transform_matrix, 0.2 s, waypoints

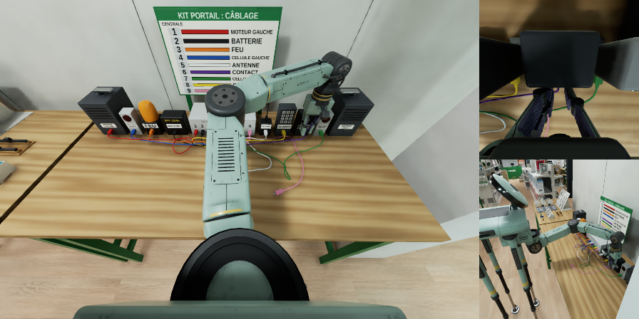R 762 -283 66, 4 0 -100, -1 -100 0, 19. Base. Head 0 50. Camera 233 0 504, 64 0 -77, 0 -100 0
matrix: 0.999 -0.005 0.045 0.762 -0.005 -1.000 -0.004 -0.283 0.045 0.004 -0.999 0.066; gripper: 0.019
base: 0.000 0.000 0.000
head: 0.001 0.878

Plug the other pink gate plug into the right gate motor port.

matrix: 0.996 0.073 0.054 0.753 0.073 -0.997 0.000 -0.273 0.053 0.004 -0.999 0.100; gripper: 0.038
